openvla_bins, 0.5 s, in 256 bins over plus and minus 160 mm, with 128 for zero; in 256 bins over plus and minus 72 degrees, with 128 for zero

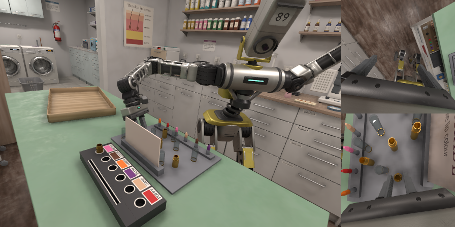R -119 81 728, 28 95 15, -51 28 -82, 28. L 632 -78 602, -9 92 37, -99 -6 -9, 110. Base. Camera 398, 9 -92 -37

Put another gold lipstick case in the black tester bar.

129 115 123 128 128 128 0 128 128 128 128 128 128 255 128 128 128
